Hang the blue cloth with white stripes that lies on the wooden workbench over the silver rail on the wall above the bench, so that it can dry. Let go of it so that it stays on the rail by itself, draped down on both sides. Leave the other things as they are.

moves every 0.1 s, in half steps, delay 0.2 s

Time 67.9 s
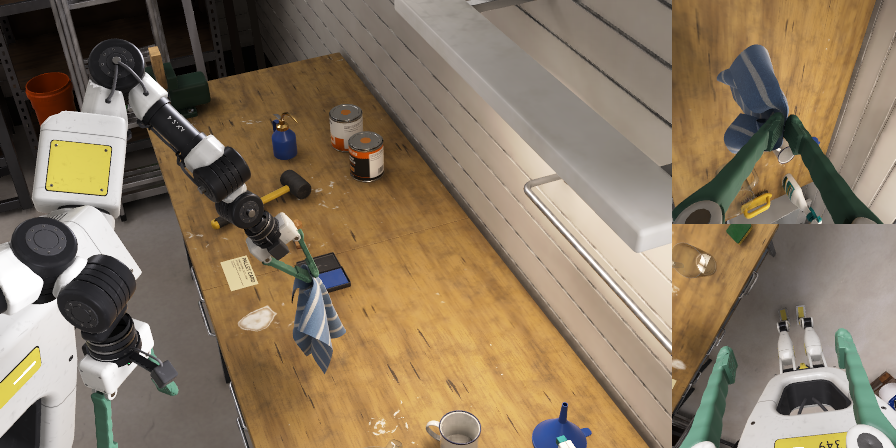C538 R416740442500600500456500410124e355661395 L471805591548587515583450525002e386689611

L549444489505500485500
L564428487504500480500
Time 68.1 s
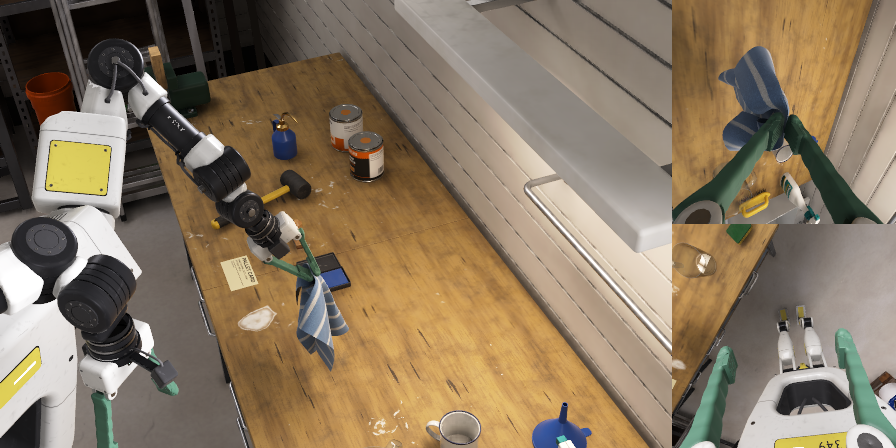C538 R416740442500600500456500410124e355661395 L473803590550585516581447525002e386688610

L573418486507500477500
L576414486507500477500
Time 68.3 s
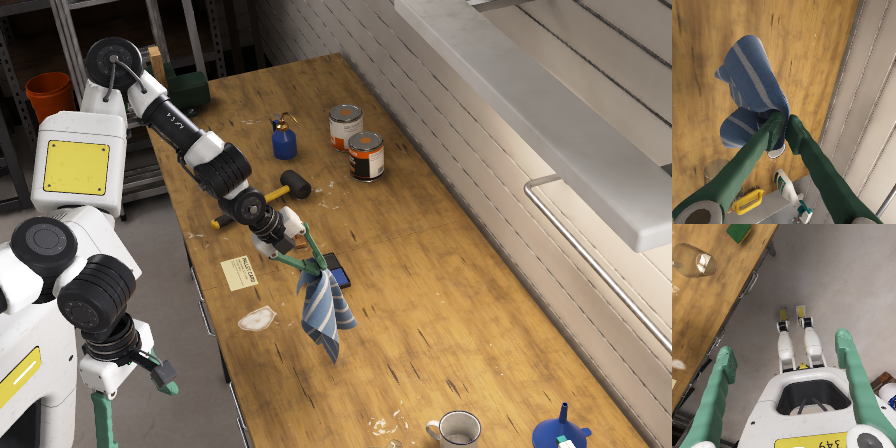C538 R416740442500600500456500410124e355661395 L477798589554583517579444524002e387687610

L576414486507500477500
L576414486507500474500
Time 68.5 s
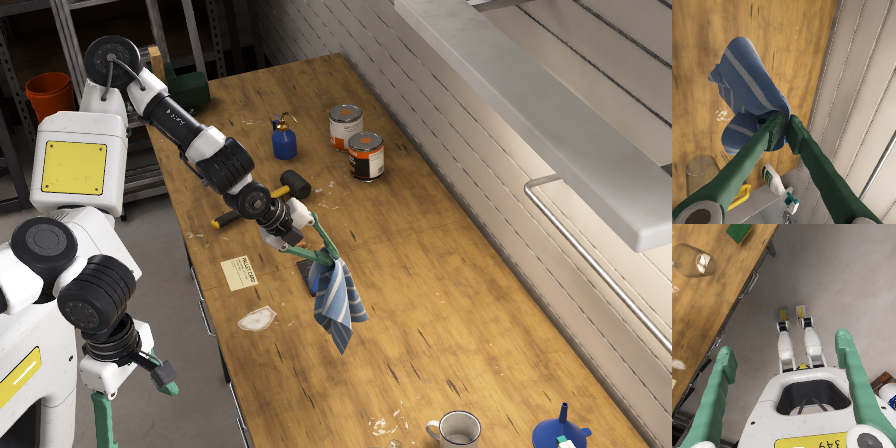C538 R416740442500600500456500410124e355661395 L485789588560578519574437523002e388685608

L574414484507500474500
L574414484508500472500e523508498
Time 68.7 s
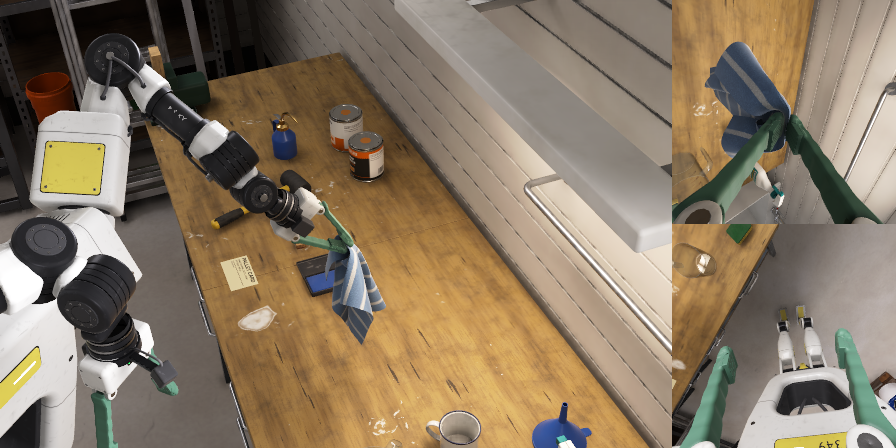C538 R416740442500600500456500410124e355661395 L493780587566572521569431521002e389684606

L574414484508500472500e528512501
L574416484508500472500e532504490
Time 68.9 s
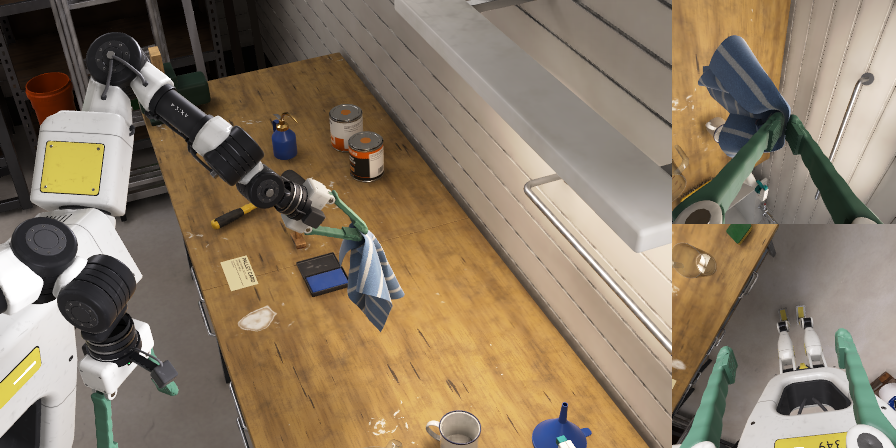C538 R416740442500600500456500410124e355661395 L501771585573565522562424519002e391682605

L577414484508500472500
L579424481508500472500
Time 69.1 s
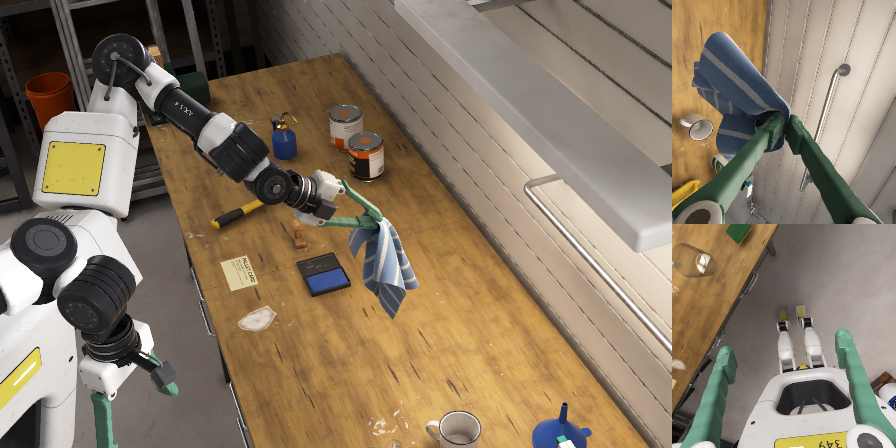C538 R416740442500600500456500410124e355661395 L511759583580555525552416517002e396683604

L584426479509500471500
L589434479510500469500e559498469
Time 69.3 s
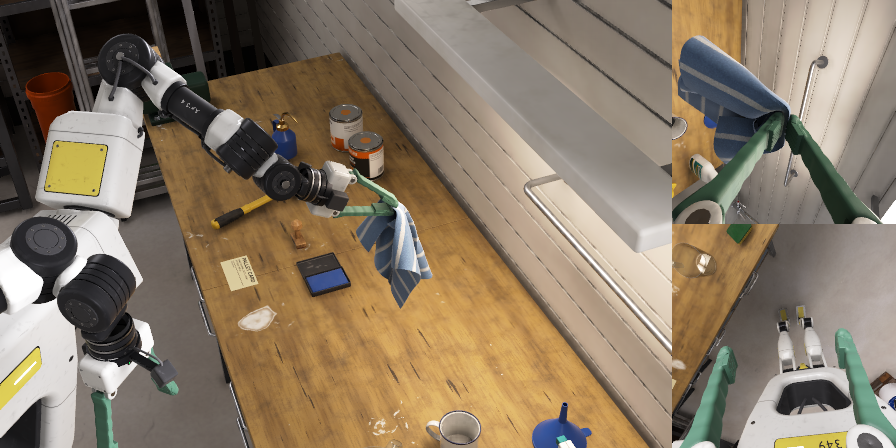C538 R416740442500600500456500410124e355661395 L519750581585546526544411514002e400683602

L592436479509500468500
L593436477509500468500
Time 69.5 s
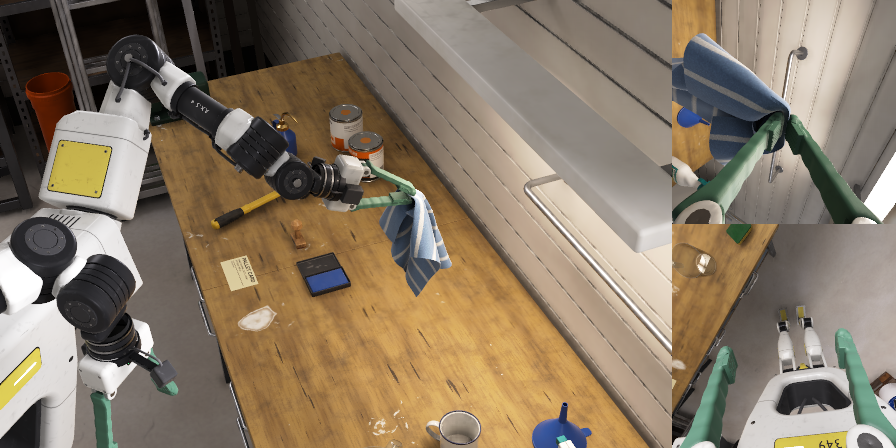C538 R416740442500600500456500410124e355661395 L528743579589537528535407511002e407682599

L592438476509500468500e564508463
L590438478510500467500e562504456
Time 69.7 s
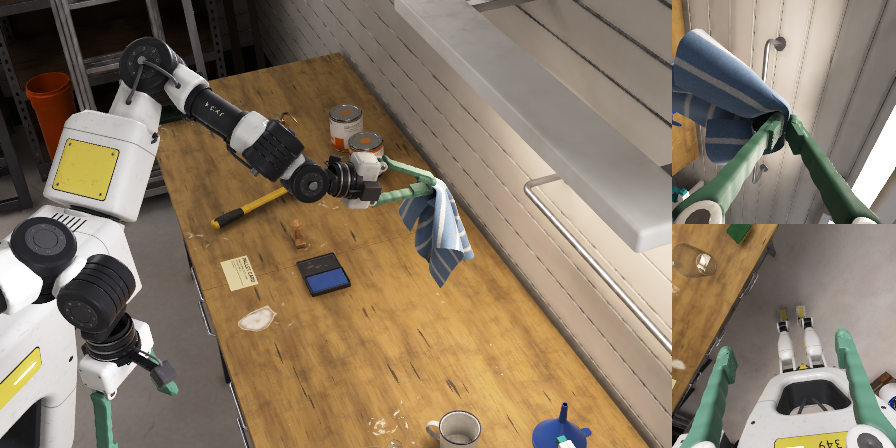C538 R416740442500600500456500410124e355661395 L538736577592526529524403508002e413683595

L590436478510500467500e562506453
L592436476509500468500e563512451
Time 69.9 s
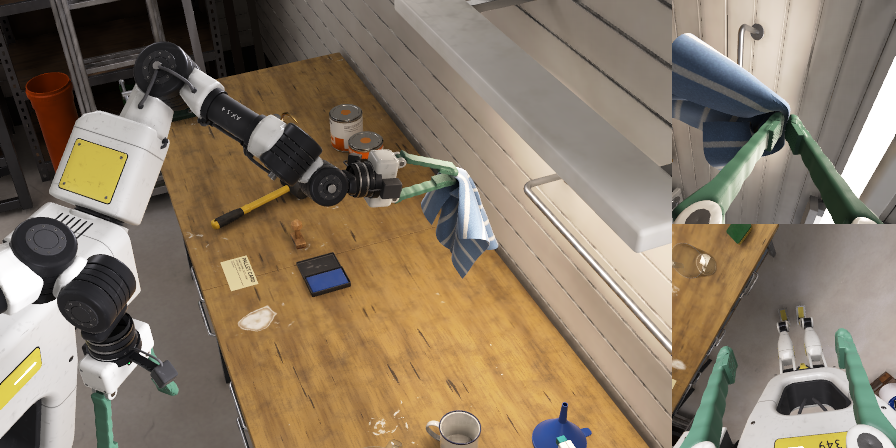C538 R416740442500600500456500410124e355661395 L548730575594514530513401504002e420683590

L592440476509502471500e564526460
L591448483509502474500e561528457
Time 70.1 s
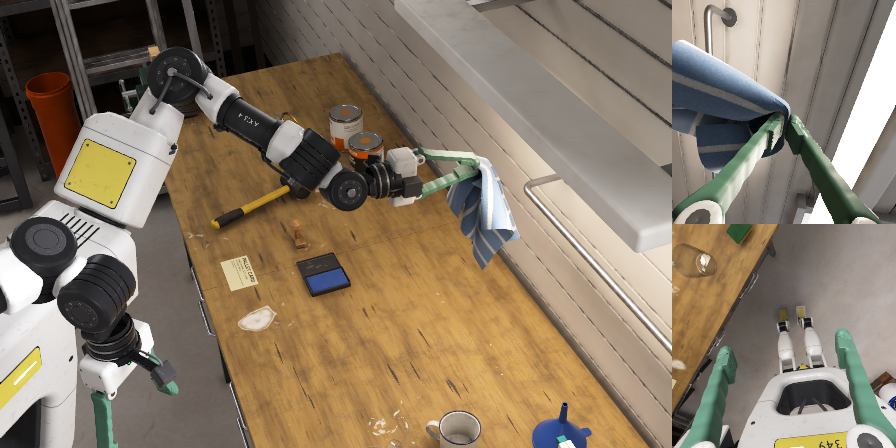C538 R416740442500600500456500410124e355661395 L558723573595502531502400501002e427684585

L589458495507500477500e559534459
L587472506505502485500e555536463
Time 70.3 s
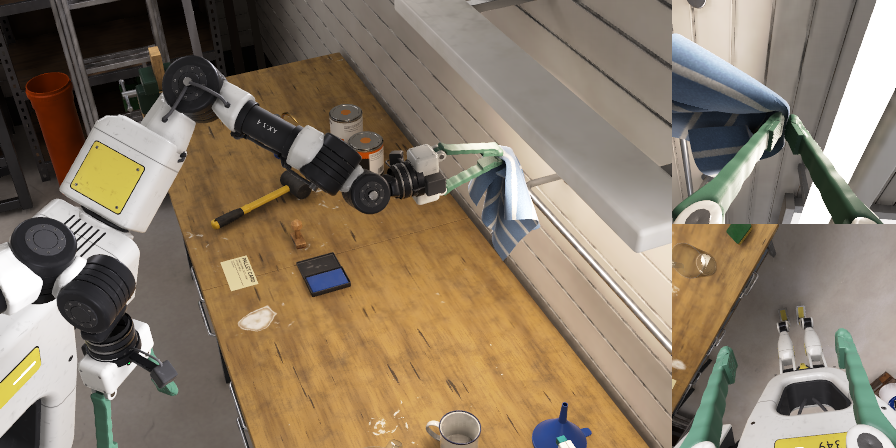C538 R416740442500600500456500410124e355661395 L568717570595492531492400498002e434688581

L585488518502502494500e551538465
L585496523
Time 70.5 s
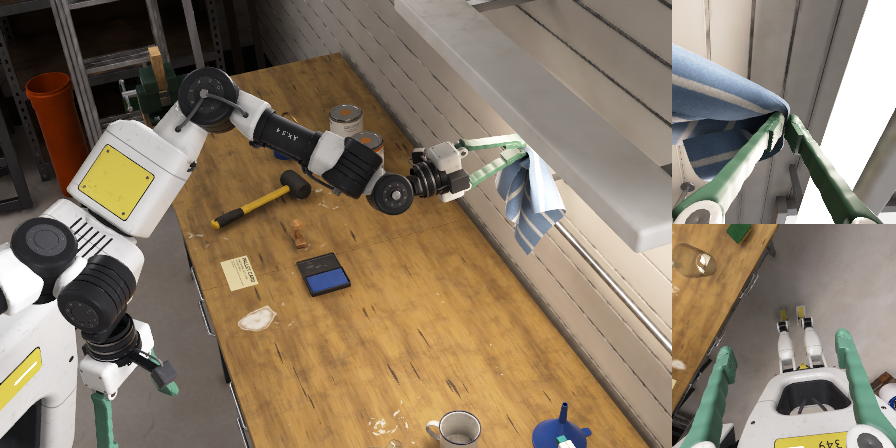C538 R416740442500600500456500410124e355661395 L575713570594486531486401496002e437690578

L586502526501502498500
L581500522
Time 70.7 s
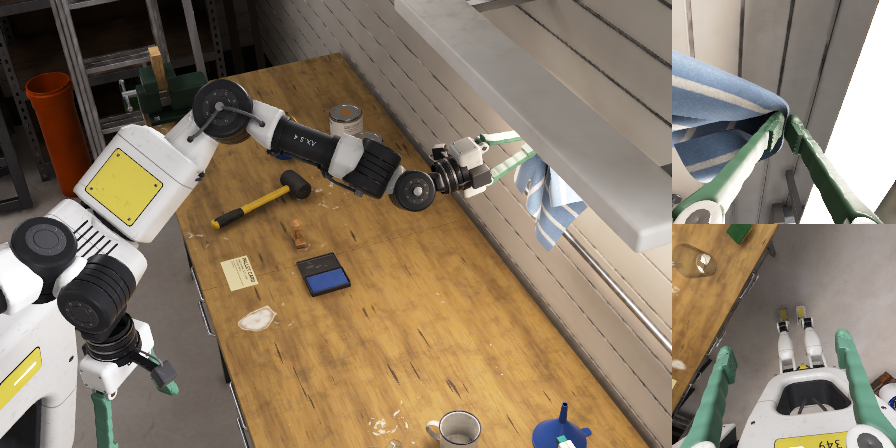C538 R416740442500600500456500410124e355661395 L584712572593483531484401495002e443694575

Re500500500 L575502520e549564458
L567506520e547570461
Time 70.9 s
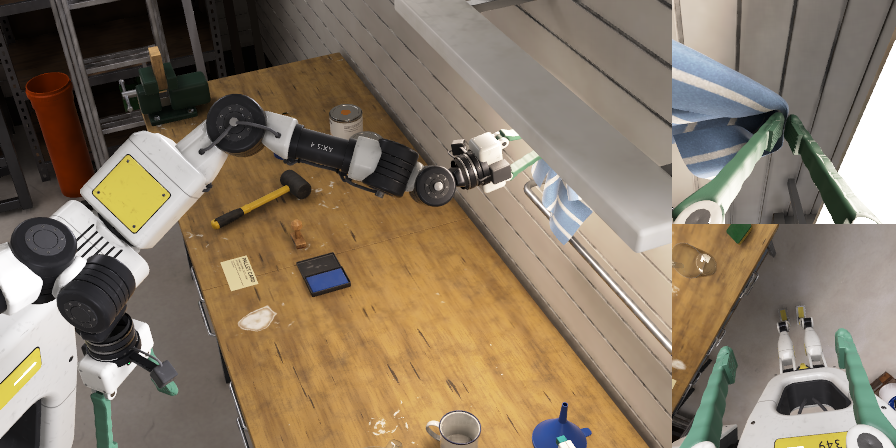C538 R416740442500600500456500410124e355661395 L593712575593482531483402495002e448699570

L558512521e546574455
L545520515e538568456
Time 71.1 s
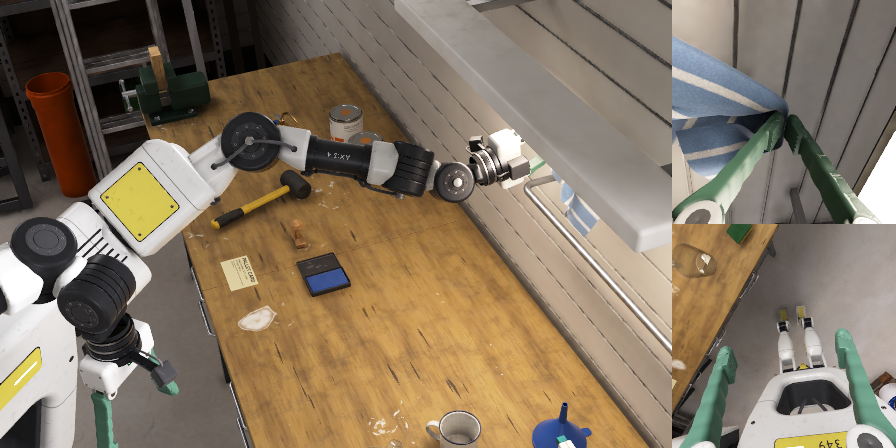C538 R416740442500600500456500410124e355661395 L602712577594482531483402495002e454705565

L529536506500500503500e523556473
L511544502499500504500e512530492
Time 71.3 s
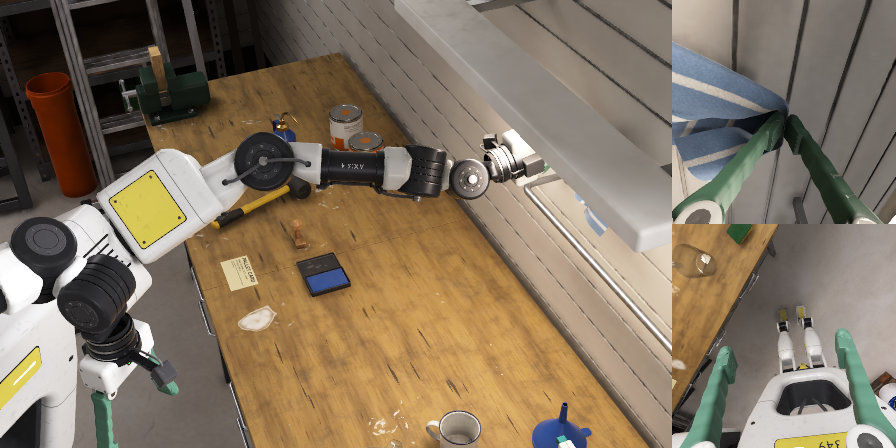C538 R416740442500600500456500410124e355661395 L609714580594482531483402495002e461717558

L499554502
L490558499500500503500
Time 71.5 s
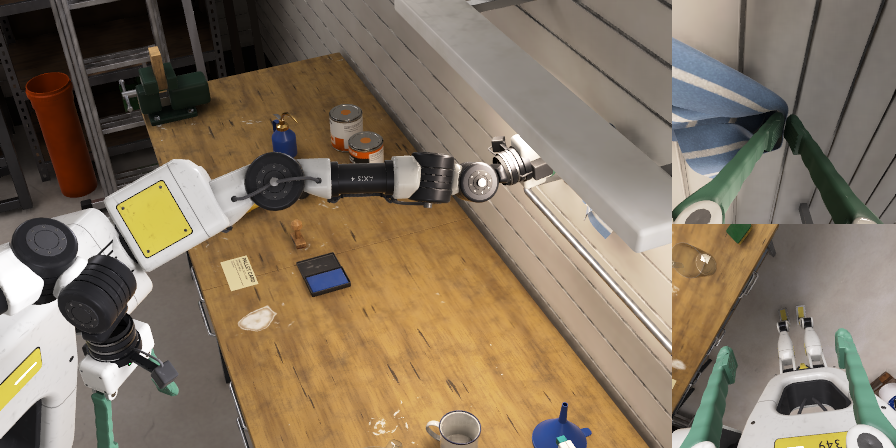C538 R416740442500600500456500410124e355661395 L612718581594484531484401495002e462720557

L483554496499500504500
L472544489
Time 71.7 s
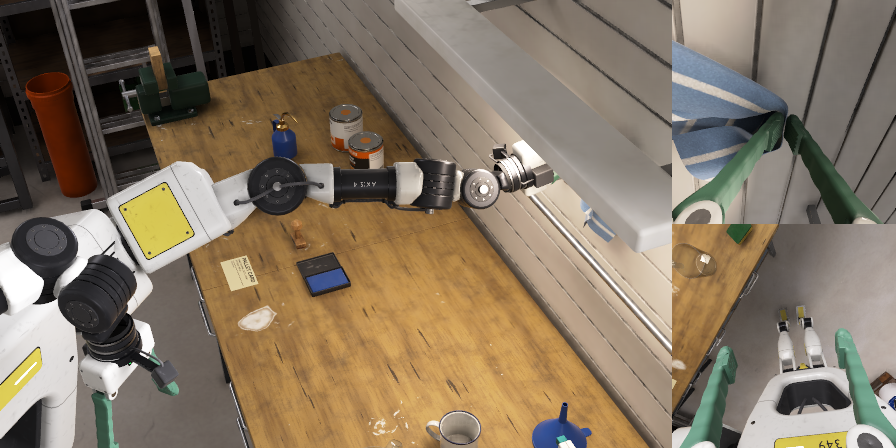C538 R416740442500600500456500410124e355661395 L611724581594485531485401495002e462721559

L458538485499500504500
L446532483498500506500
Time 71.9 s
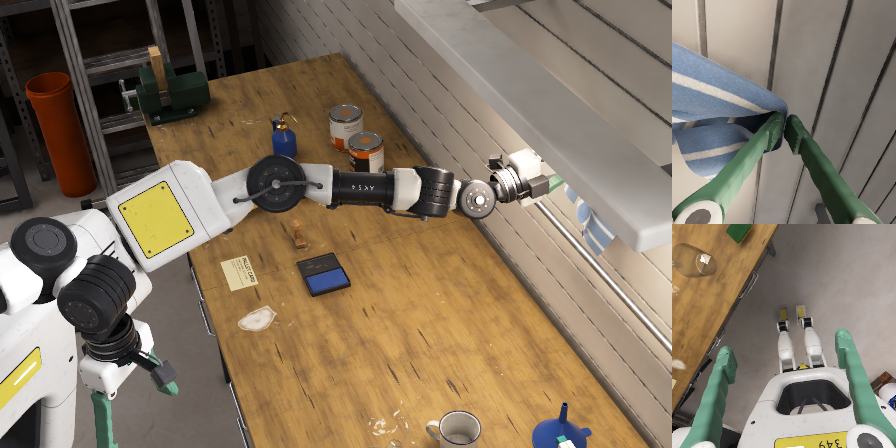C538 R416740442500600500456500410124e355661395 L610728580594486531487401496002e461720560

L442528482498500506500
L443530483498500506500
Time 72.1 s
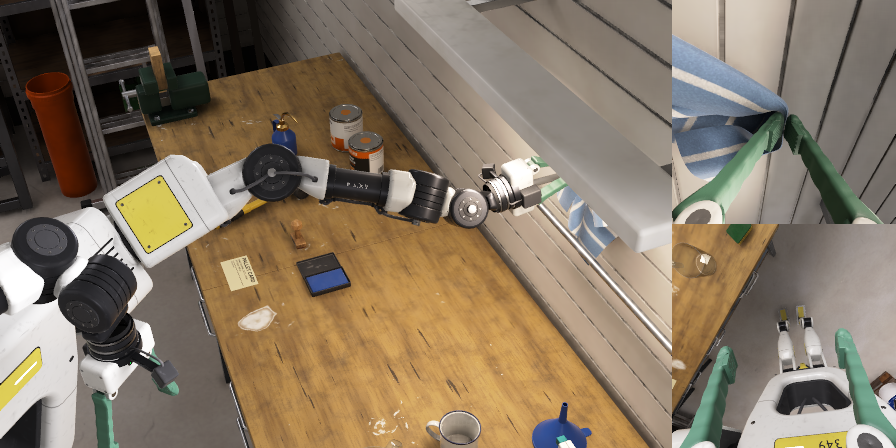C538 R416740442500600500456500410124e355661395 L606733579594487531488401496002e459716564

L452536485498500506500
L462542489498500506500
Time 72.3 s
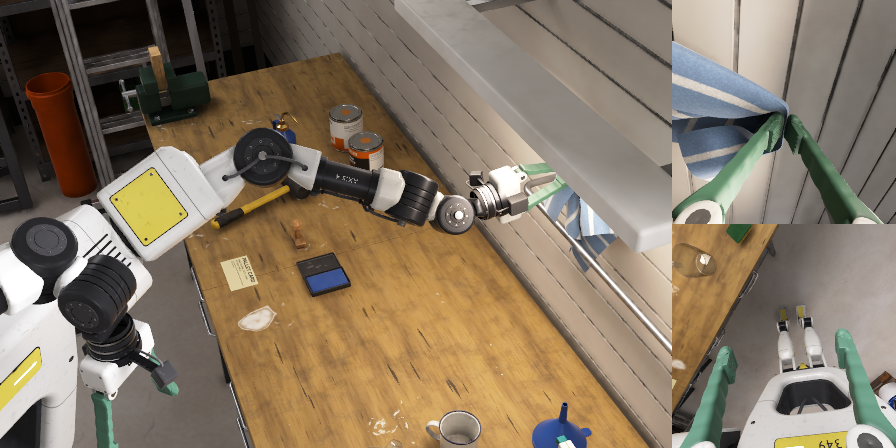C538 R416740442500600500456500410124e355661395 L598736576595490531490401497002e454711571

L475552492499500507500
L484556494499500507500
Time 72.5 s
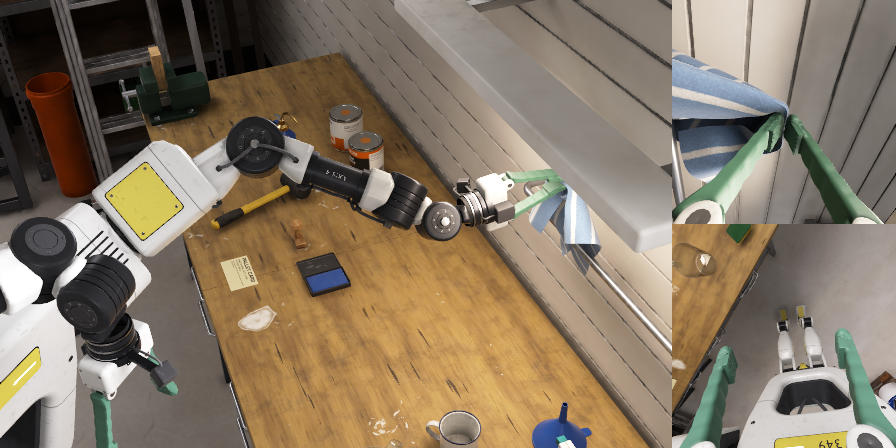C538 R416740442500600500456500410124e355661395 L594739575595492531492400498002e453710573

L490562497498500506500
L490564497498500506500e508516497
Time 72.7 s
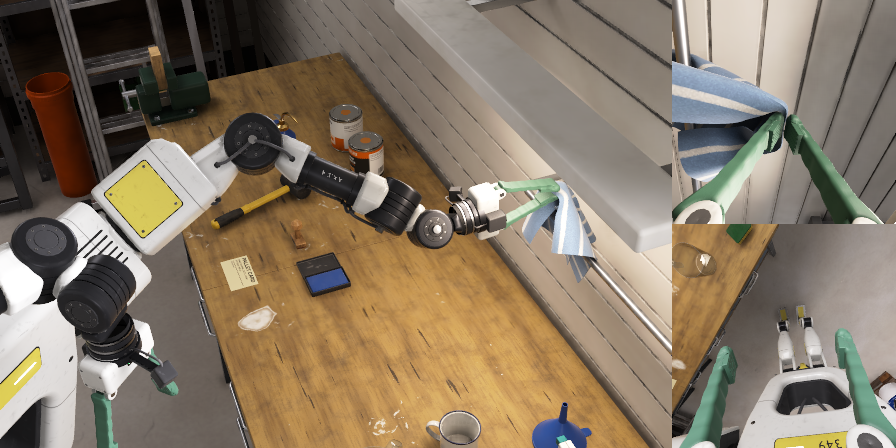C538 R416740442500600500456500410124e355661395 L591745574595494531494400498002e452710575

L488562495498500506500e505512497
L484558494499502507500
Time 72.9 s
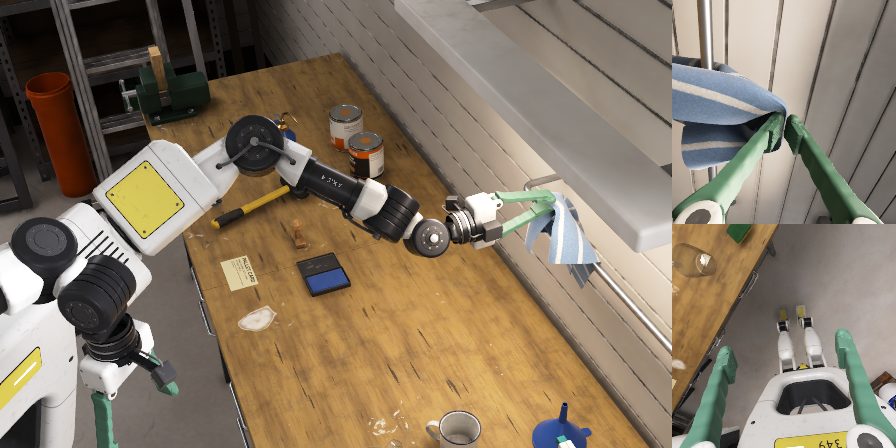C538 R416740442500600500456500410124e355661395 L589753573595497531497400499002e453713575

L477560493498500509500
L474556493496500507500
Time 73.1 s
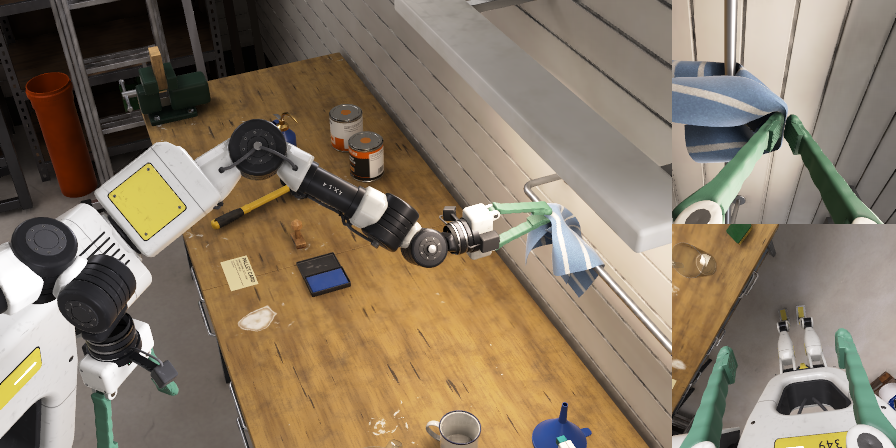C538 R416740442500600500456500410124e355661395 L588758573595499531499400500002e453713575

L475556492498500506500
L481560494499500504500
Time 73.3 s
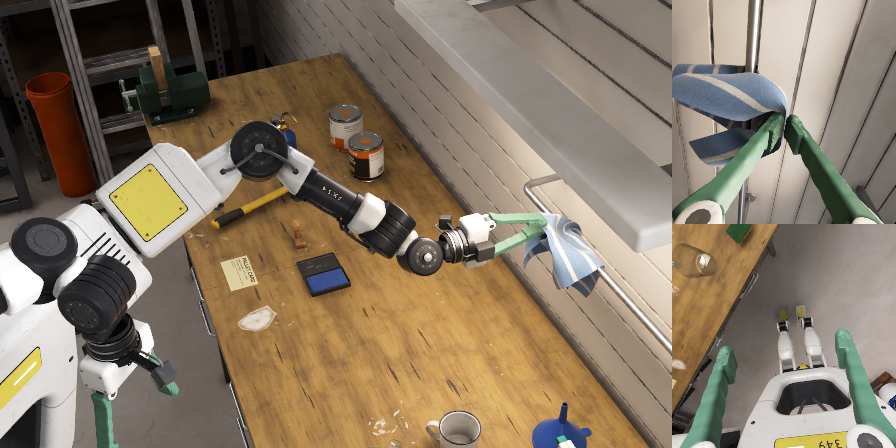C538 R416740442500600500456500410124e355661395 L585766572595502531502400501002e453715576

L493562496499500504500
L501562498499500504500
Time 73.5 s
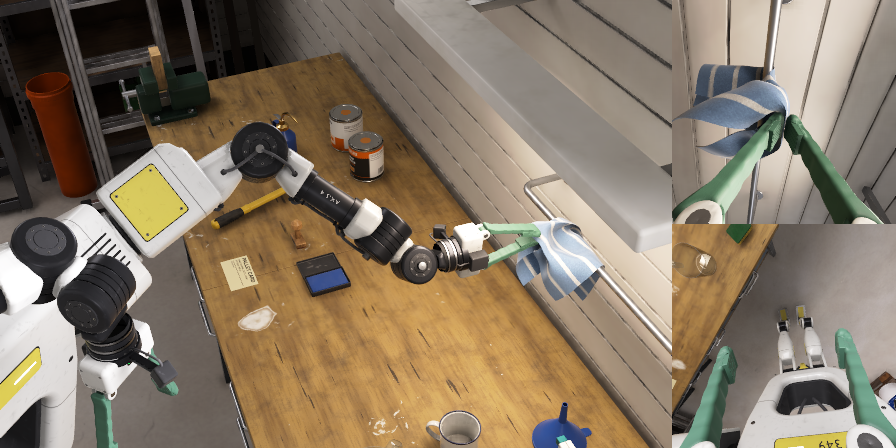C538 R416740442500600500456500410124e355661395 L583772571595505531504400502002e454717577

L509560502
L513556506500500503500
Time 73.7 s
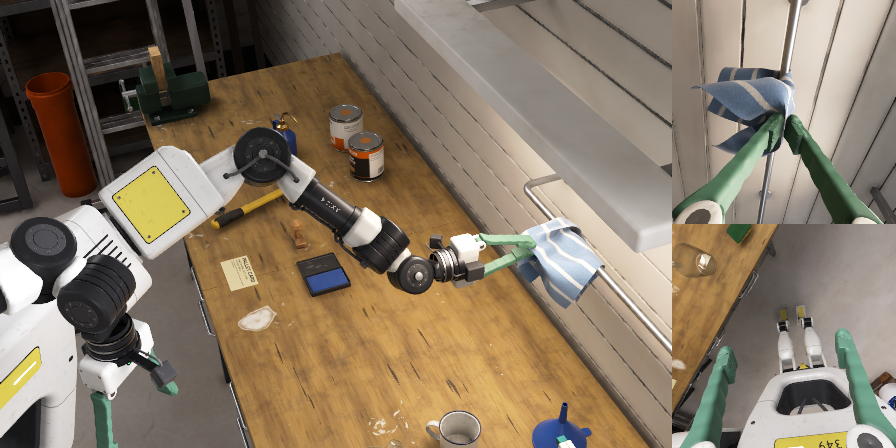C538 R416740442500600500456500410124e355661395 L582778571595506531506400502002e455721575

L519550506
L519540503
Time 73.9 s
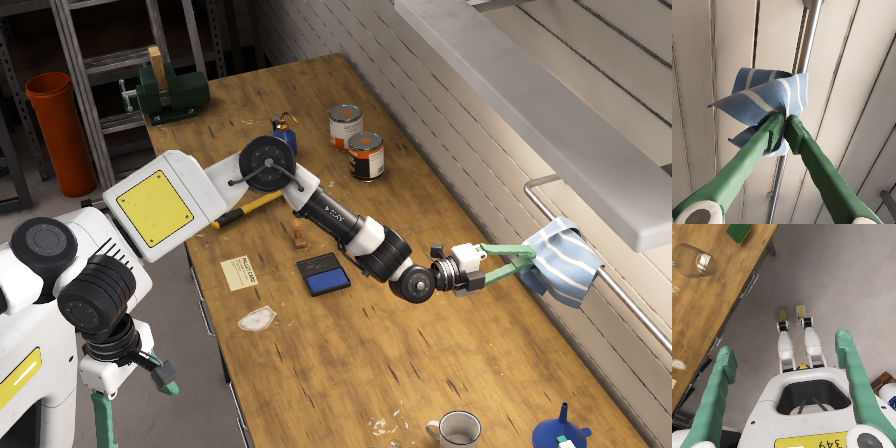C538 R416740442500600500456500410124e355661395 L583783571595506531506400502002e456723574

L513526503
L506512502
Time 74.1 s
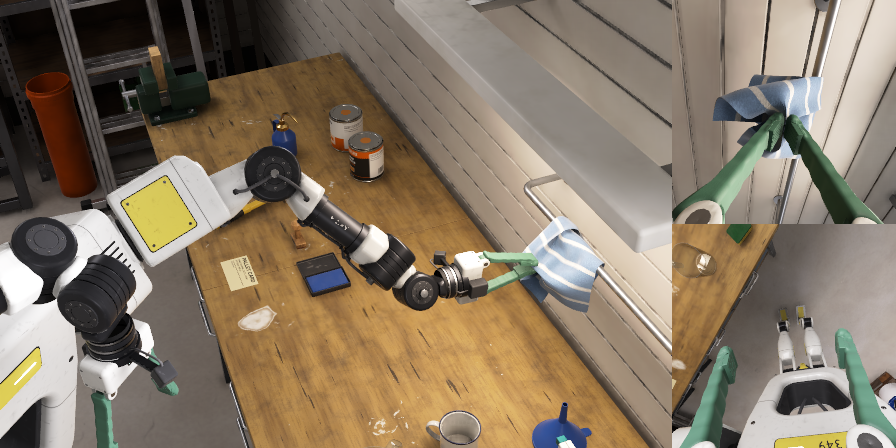C538 R416740442500600500456500410124e355661395 L586790572595507531507400502002e459728571

L502504501
Le502498494
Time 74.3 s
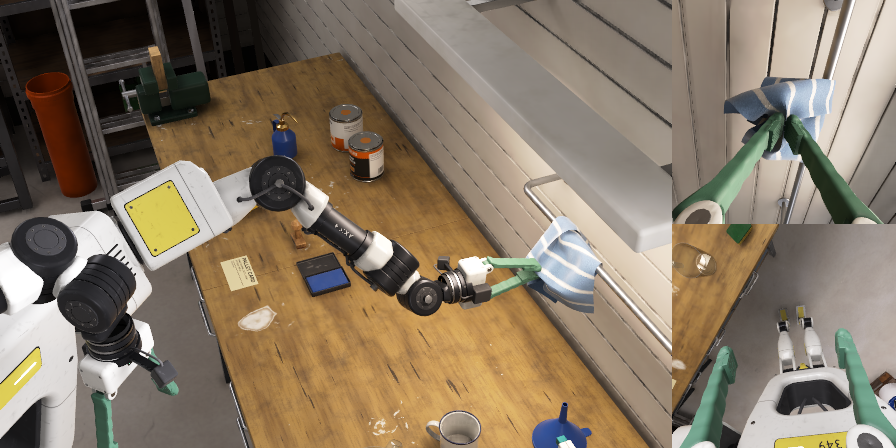C538 R416740442500600500456500410124e355661395 L587792572595507531507400502002e459730570

hold
hold
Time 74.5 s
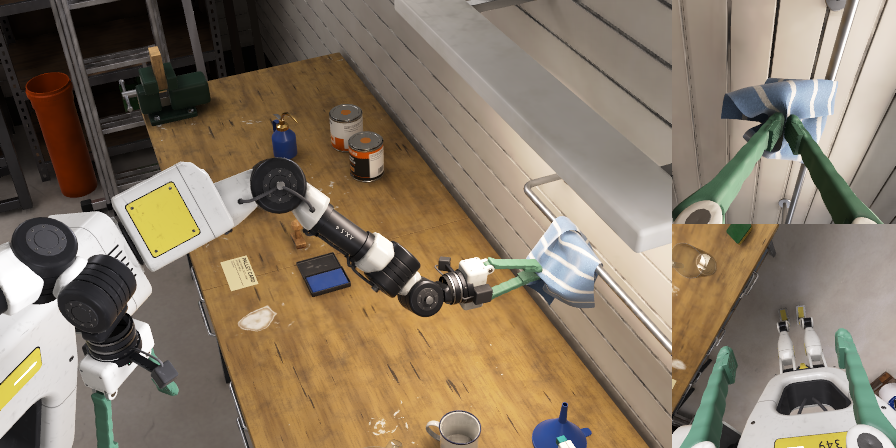C538 R416740442500600500456500410124e355661395 L587792572595507531507400502002e460730570

hold
hold
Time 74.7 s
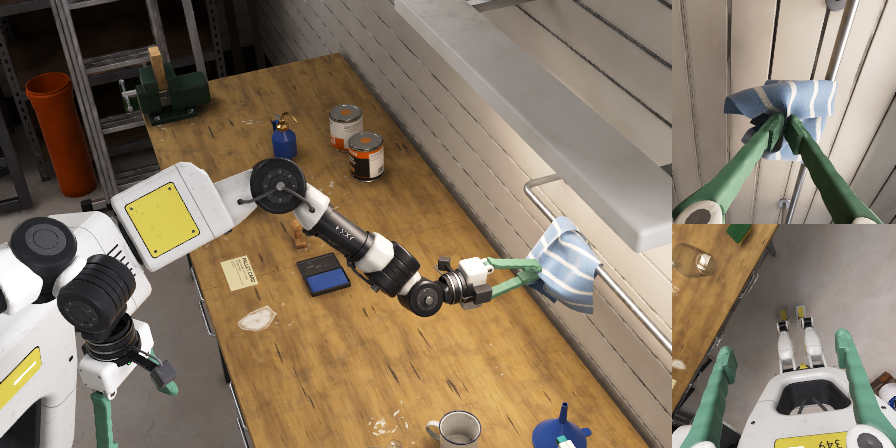C538 R416740442500600500456500410124e355661395 L587792572595507531507400502002e460729570

hold
hold
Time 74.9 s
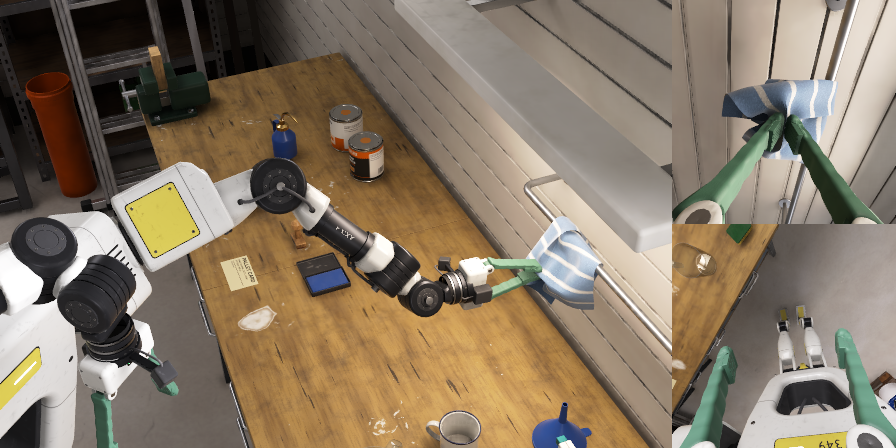C538 R416740442500600500456500410124e355661395 L587792572595507531507400502002e460729570

hold
hold
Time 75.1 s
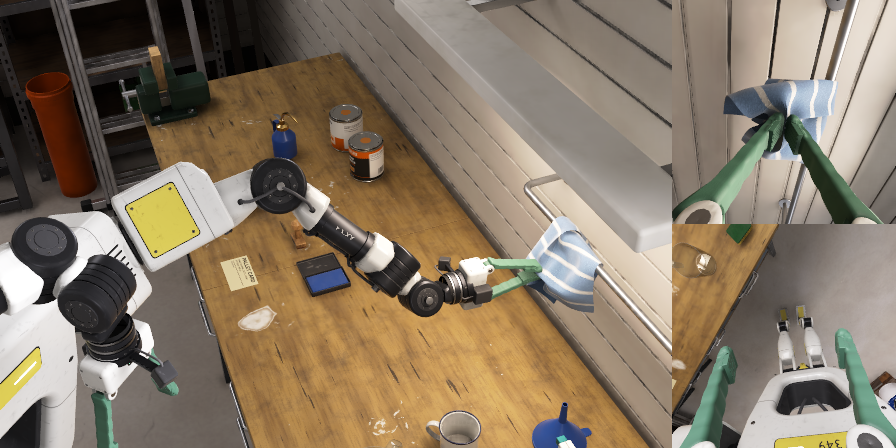C538 R416740442500600500456500410124e355661395 L587792572595507531507400502002e460729570

hold
hold
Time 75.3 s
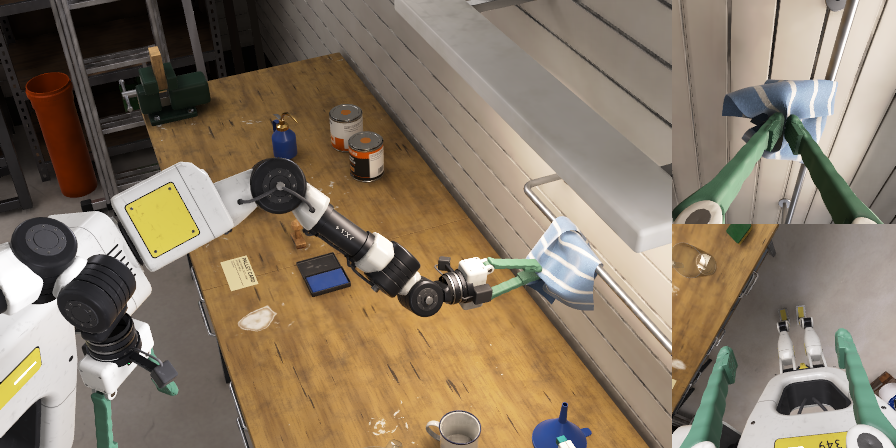C538 R416740442500600500456500410124e355661395 L587792572595507531507400502002e460729570

hold
hold
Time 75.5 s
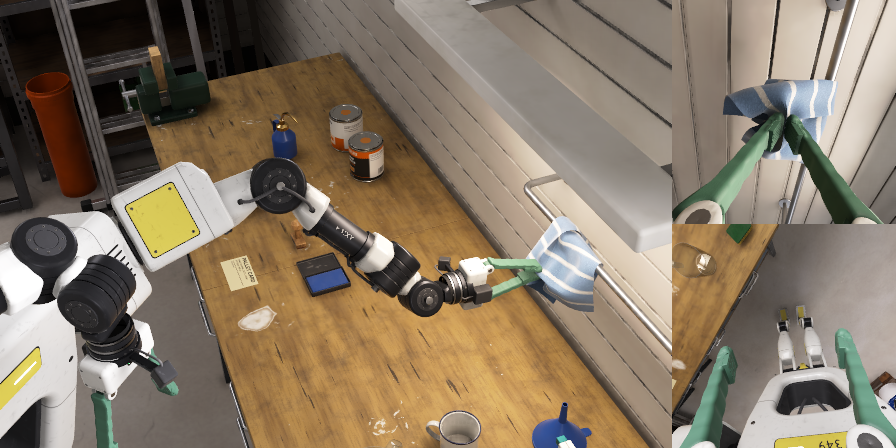C538 R416740442500600500456500410124e355661395 L587792572595507531507400502002e460729570

hold
hold
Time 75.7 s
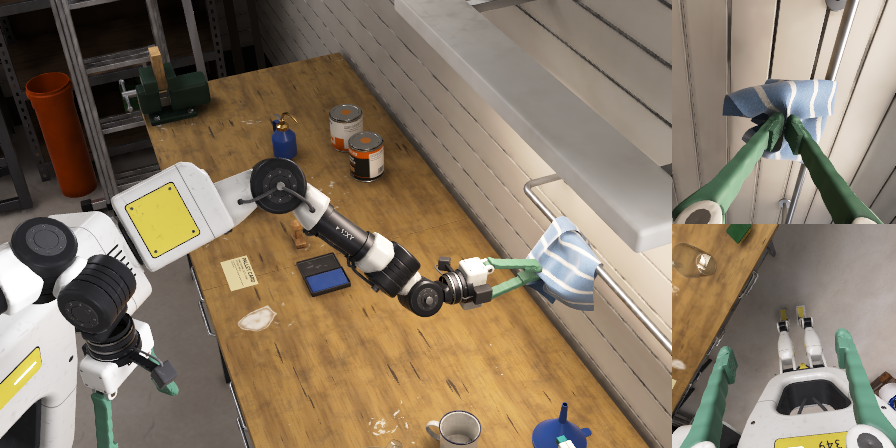C538 R416740442500600500456500410124e355661395 L587792572595507531507400502002e460729570

hold
hold
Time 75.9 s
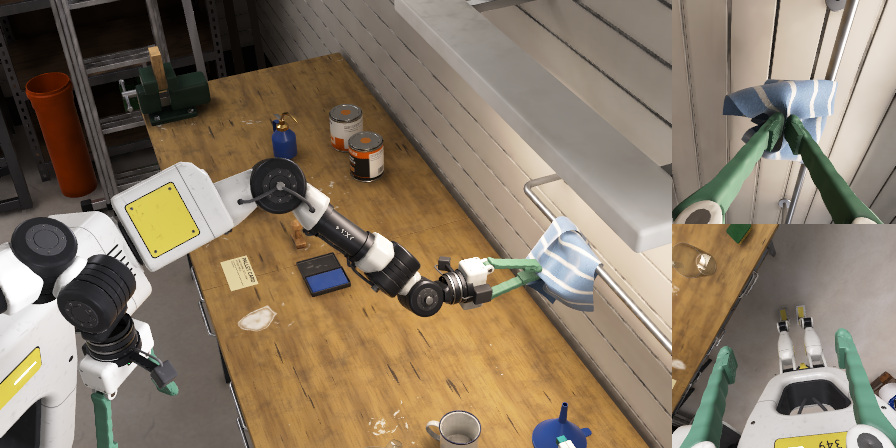C538 R416740442500600500456500410124e355661395 L587792572595507531507400502002e460729570

hold
hold
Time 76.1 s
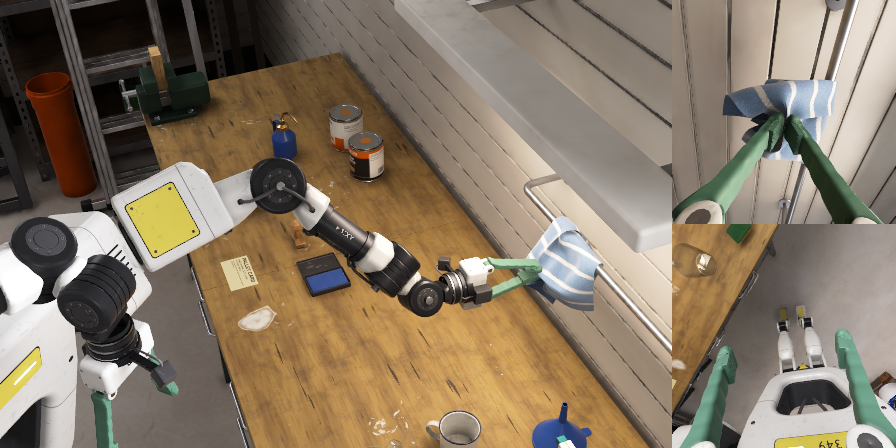C538 R416740442500600500456500410124e355661395 L587792572595507531507400502002e460729570

hold
hold
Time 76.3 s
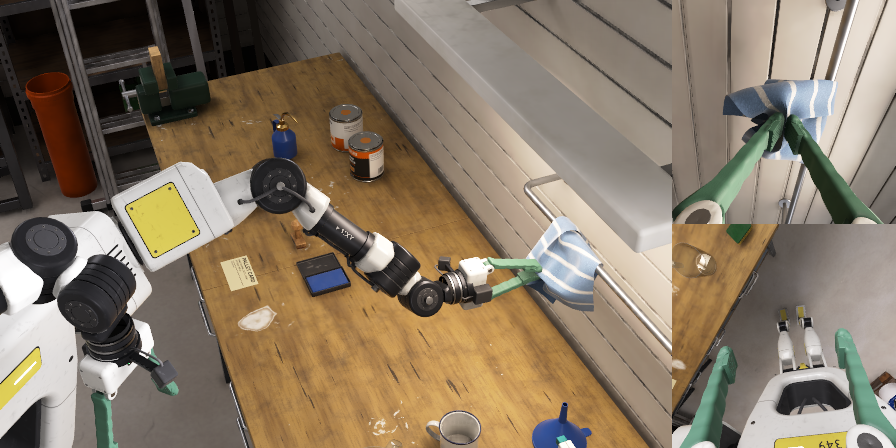C538 R416740442500600500456500410124e355661395 L587792572595507531507400502002e460729570

hold
hold
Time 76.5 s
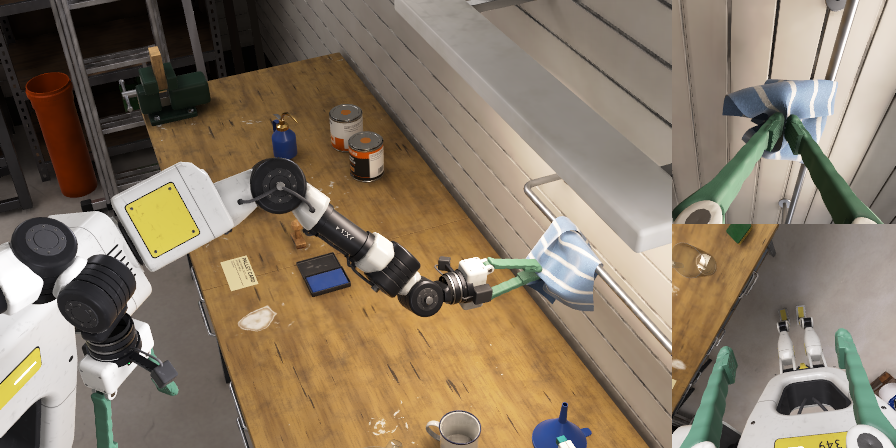C538 R416740442500600500456500410124e355661395 L587792572595507531507400502002e460729570

L500500500500500500540
L500500500500500500540
L500500500500500500540
L500500500500500500540
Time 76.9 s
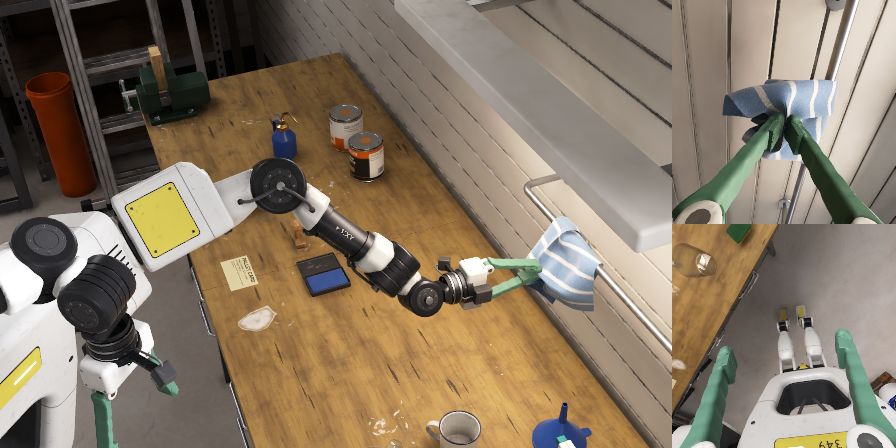C538 R416740442500600500456500410124e355661395 L587792572595507531507400502002e460729570

L500500500500500500539
hold
